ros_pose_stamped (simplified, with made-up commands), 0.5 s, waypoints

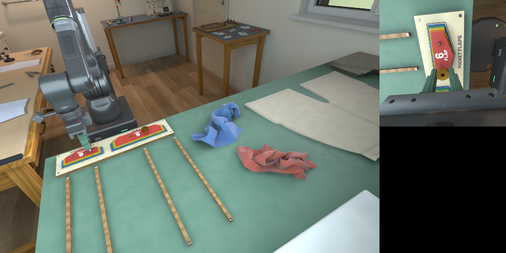R 408 -78 840, 0 0 -100, -100 -2 0, 25. Base. Camera 1059 56 1302, -73 30 -61, 43 90 -8
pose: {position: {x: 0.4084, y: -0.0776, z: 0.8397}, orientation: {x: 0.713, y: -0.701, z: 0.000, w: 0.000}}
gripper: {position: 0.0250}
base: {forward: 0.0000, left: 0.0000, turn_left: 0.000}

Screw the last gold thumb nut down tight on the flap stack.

pose: {position: {x: 0.4104, y: -0.0777, z: 0.8358}, orientation: {x: 0.713, y: -0.702, z: 0.001, w: 0.000}}
gripper: {position: 0.0165}
base: {forward: 0.0000, left: 0.0002, turn_left: 0.000}
